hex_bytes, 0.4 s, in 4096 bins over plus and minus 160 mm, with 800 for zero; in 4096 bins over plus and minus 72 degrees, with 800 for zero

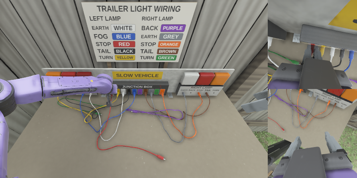R 409 318 243, -21 93 32, 84 0 54, 80. L -141 557 496, 0 87 50, 100 0 -1, 11. Base. Head 0 46. Camera 621, 0 72 69, 100 0 0

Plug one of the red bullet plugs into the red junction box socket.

80080080080080080025F7FA8037FB800800800FFF800800800800800
